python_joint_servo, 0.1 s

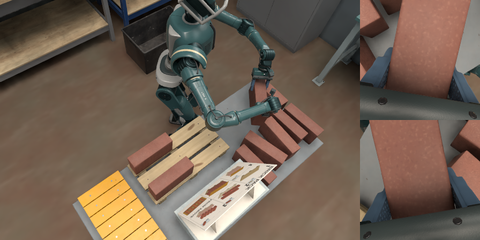R joints 67 57 -66 91 -80 84 -65, 480 -261 230, -5 41 -91, 99 10 -2, 67. L joints 67 6 -69 83 -109 81 -14, 465 -114 230, 3 -41 -91, -99 -10 2, 67. Torso joints 395. Base. Camera 129 -1166 1536, -5 50 -86, 99 17 4
right.servo_j([1.161, 1.001, -1.153, 1.590, -1.399, 1.472, -1.138])
right.gripper.move(0.067)
left.servo_j([1.166, 0.101, -1.198, 1.452, -1.906, 1.409, -0.245])
left.gripper.move(0.067)
torso.move(0.395)
base.move(0.000, 0.000, 0.000)

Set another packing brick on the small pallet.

right.servo_j([1.155, 1.051, -1.133, 1.637, -1.391, 1.440, -1.073])
right.gripper.move(0.057)
left.servo_j([1.197, 0.074, -1.181, 1.379, -1.863, 1.410, -0.355])
left.gripper.move(0.057)
torso.move(0.396)
